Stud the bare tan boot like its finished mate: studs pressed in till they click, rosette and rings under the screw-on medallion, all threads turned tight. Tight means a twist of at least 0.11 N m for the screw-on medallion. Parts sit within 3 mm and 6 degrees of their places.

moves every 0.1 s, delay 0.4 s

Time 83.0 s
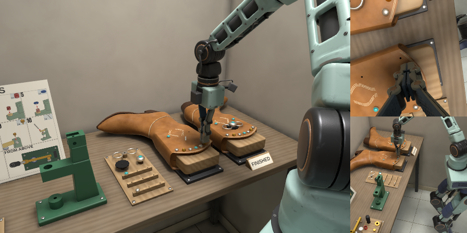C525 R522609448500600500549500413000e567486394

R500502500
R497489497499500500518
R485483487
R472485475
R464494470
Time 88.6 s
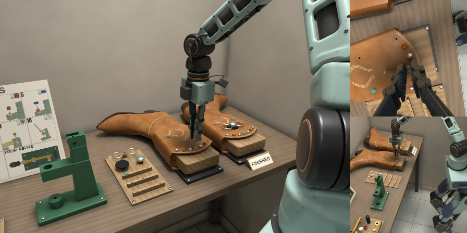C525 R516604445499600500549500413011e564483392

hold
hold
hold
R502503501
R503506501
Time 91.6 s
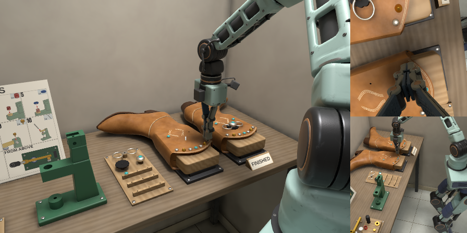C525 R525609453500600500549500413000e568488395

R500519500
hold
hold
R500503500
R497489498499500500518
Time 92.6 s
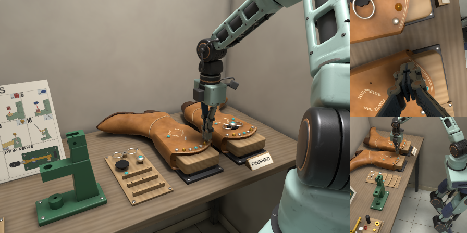C525 R524607453500600500549500413002e568487395

R453500479e477503503
R452500479e477504503
R453500479e474504502
R454500480e472504500
R453501480500500501500
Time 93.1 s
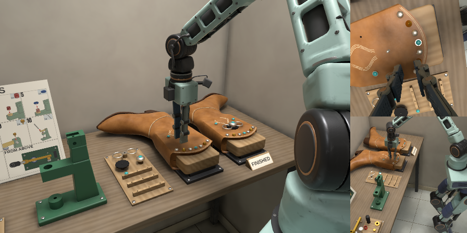C525 R500604442501600501549500413024e555484393

R452504479
R455508480
R465522485
R477535491
R490535496
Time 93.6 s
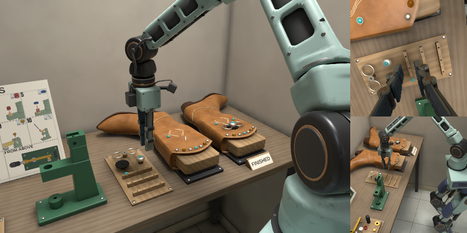C525 R474604431501600501549500413024e540487394

R497527498
R500513500
R501504501
hold
hold
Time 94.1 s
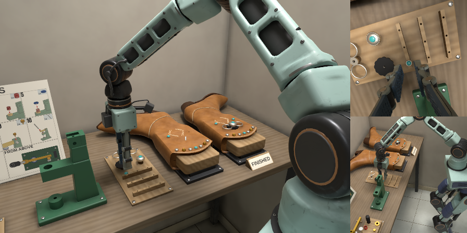C525 R461618425501600501549500413024e526496397

R500508500
R500516500
R500513500499500500500
R499504500
hold
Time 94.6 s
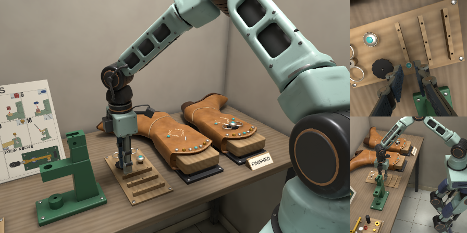C525 R461621426500600501549501413024e526497398

hold
R500500500500500500476
hold
hold
hold
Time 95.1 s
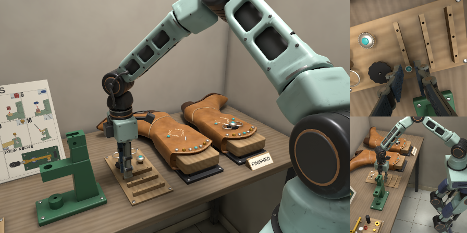C525 R461625426500600500549500413024e525500399

hold
hold
R500495500
R500484499
R501471500
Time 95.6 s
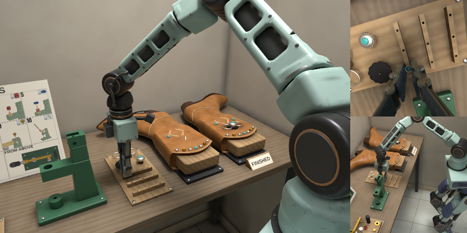C525 R461625426500600500549500413011e525500399

R504459503
R512459510
R523469521
R533482531
R537494535
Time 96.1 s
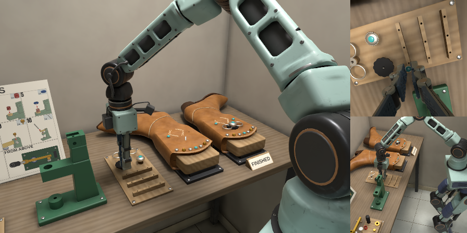C525 R461616426500600500549500413011e526496398

R538499536
R538500535
R539500535e524507509
R540500537
R539501536501500500500
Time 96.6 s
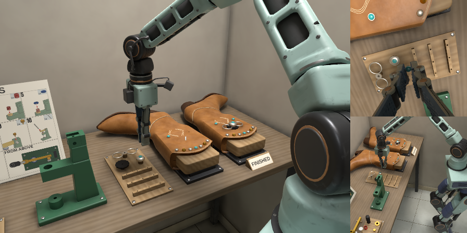C525 R476604440500600500549500413011e538490397

R537501535
R536500533
R531502528
R522506520
R512510511
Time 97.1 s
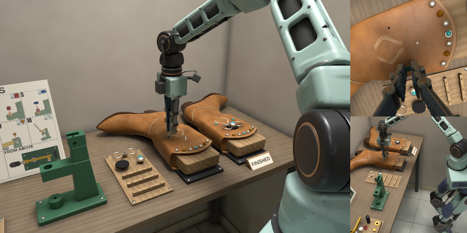C525 R497604458499600500549500413011e551494401

R504509505
R501505502
hold
hold
hold
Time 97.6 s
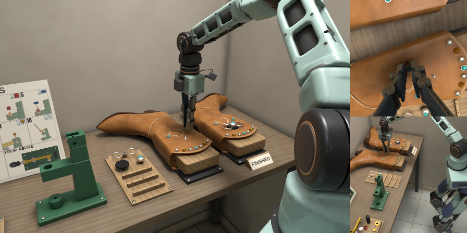C525 R510607470500600500549500413011e557500405

R501503500
R502506501
R502506501
R500503501
R500501500
R501500500
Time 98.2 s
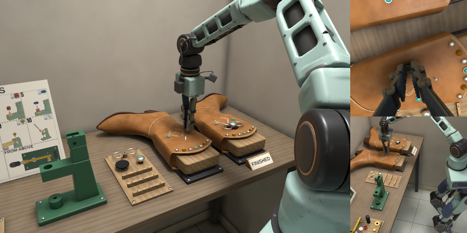C525 R510609470500600500549500413011e557500406

hold
R500501501
R499503501
R499504500
R500503500
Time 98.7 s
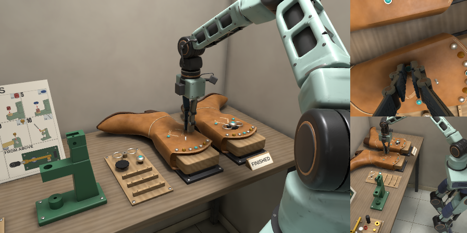C525 R511610470500600500549500413011e557501406

hold
hold
R500501500500500500510
R500501500500500500507
hold
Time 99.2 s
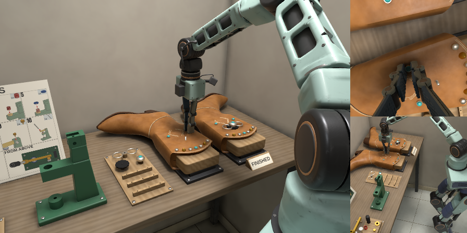C525 R511611470500600500549500413011e557502406

R500501499
R500500499
R500496499
R500492499
R500493500
hold
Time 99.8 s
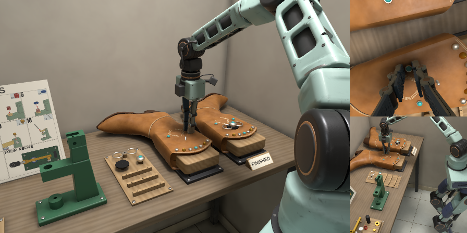C525 R510611470500600500549501413018e557502406

hold
R500500500500500500481
hold
hold
hold
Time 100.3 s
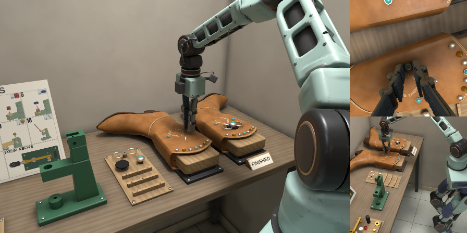C525 R510609470500600500549500413018e557501406

hold
hold
R500501500
R500508500
R500516500
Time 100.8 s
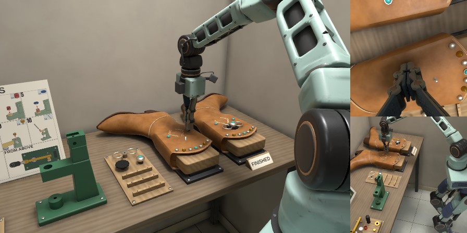C525 R511609470500600500549500413000e557501406

R500517500
R499517501
R499518501
hold
hold
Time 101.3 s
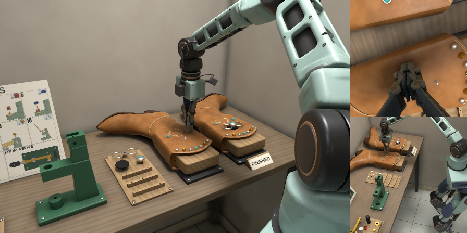C525 R511611470500600501549501413000e557502406

R500502501
R499487500500499500540
R496475497504493499540
R492470492508487498540
R484479488509484497540
R478490485510484497536
